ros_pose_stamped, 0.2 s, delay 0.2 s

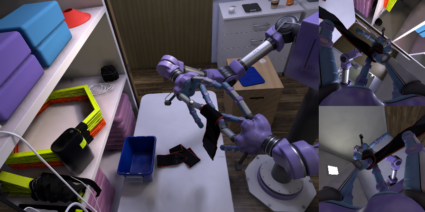R 683 -125 547, 0 97 -22, -99 -4 -16, 1, tips 0 -10 182, 116 0 177, 1 10 184, -116 0 177. L 680 -52 545, 1 -97 -22, 98 -3 17, 1, tips 0 11 182, 130 0 169, 0 -10 184, -130 0 169. Camera 1078 303 1140, -30 -66 -69, -83 54 -15
right_pose: {position: {x: 0.6829, y: -0.1252, z: 0.5467}, orientation: {x: -0.597, y: 0.506, z: 0.404, w: 0.474}}
right_gripper: {position: 0.0012}
right_thumb: {thumb_x: 0.0000, thumb_y: -0.0104, thumb_z: 0.1817}
right_index: {index_x: 0.1158, index_y: 0.0001, index_z: 0.1773}
right_middle: {middle_x: 0.0005, middle_y: 0.0104, middle_z: 0.1839}
right_ring: {ring_x: -0.1159, ring_y: 0.0000, ring_z: 0.1770}
left_pose: {position: {x: 0.6796, y: -0.0520, z: 0.5446}, orientation: {x: 0.598, y: 0.503, z: -0.398, w: 0.480}}
left_gripper: {position: 0.0015}
left_thumb: {thumb_x: 0.0000, thumb_y: 0.0108, thumb_z: 0.1823}
left_index: {index_x: 0.1298, index_y: 0.0000, index_z: 0.1691}
left_middle: {middle_x: 0.0002, middle_y: -0.0102, middle_z: 0.1839}
left_ring: {ring_x: -0.1301, ring_y: 0.0000, ring_z: 0.1691}

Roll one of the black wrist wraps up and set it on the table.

right_pose: {position: {x: 0.6829, y: -0.1249, z: 0.5467}, orientation: {x: -0.596, y: 0.506, z: 0.404, w: 0.474}}
right_gripper: {position: 0.0000}
right_thumb: {thumb_x: 0.0000, thumb_y: 0.0024, thumb_z: 0.1742}
right_index: {index_x: 0.1157, index_y: 0.0001, index_z: 0.1774}
right_middle: {middle_x: 0.0004, middle_y: -0.0097, middle_z: 0.1743}
right_ring: {ring_x: -0.1158, ring_y: 0.0000, ring_z: 0.1771}
left_pose: {position: {x: 0.6819, y: -0.0515, z: 0.5450}, orientation: {x: 0.598, y: 0.503, z: -0.398, w: 0.480}}
left_gripper: {position: 0.0000}
left_thumb: {thumb_x: 0.0000, thumb_y: -0.0032, thumb_z: 0.1753}
left_index: {index_x: 0.1164, index_y: 0.0000, index_z: 0.1760}
left_middle: {middle_x: 0.0002, middle_y: 0.0077, middle_z: 0.1749}
left_ring: {ring_x: -0.1179, ring_y: -0.0002, ring_z: 0.1763}
